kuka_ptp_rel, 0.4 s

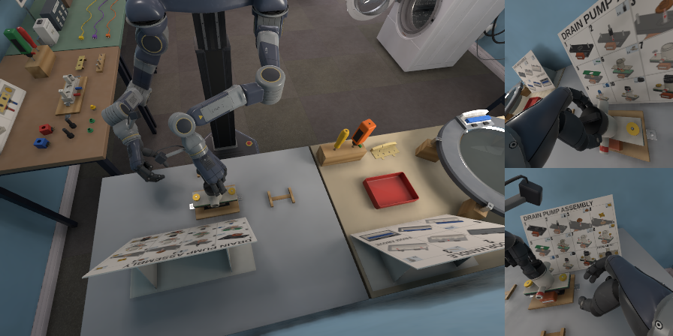R joints 92 31 -75 111 57 -63 35, 487 -258 151, 27 68 -68, 93 -38 -1, 35, tips 14 22 124, 24 71 125, 6 72 125, -10 40 66, -21 39 59. L joints -17 85 -88 49 48 -93 98, 582 -93 155, 0 1 -100, -85 -53 0, 53, tips 15 -12 125, 24 -80 126, 6 -79 125, -10 -40 66, -21 -39 60. Torso joints 581. Base. Camera 940 -49 863, -49 13 -86, 21 98 3

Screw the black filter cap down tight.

R: PTP_REL {A1 0.03, A2 0.03, A3 0.05, A4 -0.12, A5 0.15, A6 0.02, A7 -0.13}
R: GRIP(35.4)
L: PTP_REL {A1 17.17, A2 -1.54, A3 0.16, A4 18.03, A5 3.89, A6 24.78, A7 -37.36}
L: GRIP(36.1)
L: SET_thumb({thumb_x 1.0, thumb_y -22.0, thumb_z -4.1})
L: SET_index({index_x 0.4, index_y 12.6, index_z -1.4})
L: SET_middle({middle_x 0.7, middle_y 12.5, middle_z -2.4})
L: SET_ring({ring_x 0.0, ring_y 0.0, ring_z -4.8})
L: SET_little({little_x 0.8, little_y 0.0, little_z -3.7})
